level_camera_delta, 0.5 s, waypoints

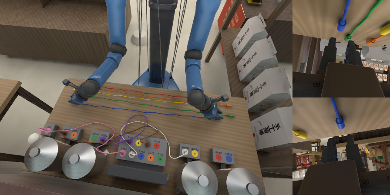R -433 689 369, -74 67 9, -13 0 -99, 20. L 376 689 268, 74 67 -9, 13 0 99, 20. Base. Camera 1541, -1 88 48, 100 2 0

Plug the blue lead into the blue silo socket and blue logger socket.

R500533496 L499534495 B500500500
